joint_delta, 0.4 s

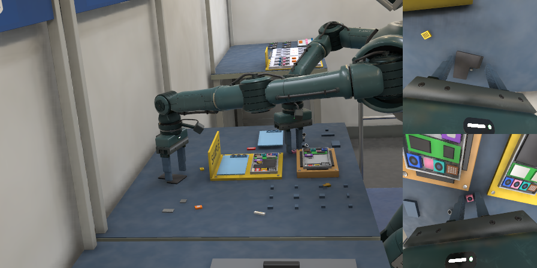R joints 95 23 -112 107 88 -69 -52, 395 -54 16, 0 0 -100, 70 72 0, 24. L joints 83 17 -95 28 -87 82 13, 645 263 27, 0 0 -100, -4 100 0, 73. Torso joints 340. Base. Camera -207 1544 592, 49 -83 -29, -87 -48 -9

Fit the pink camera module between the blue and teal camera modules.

R500500500500500500500486 B500500500
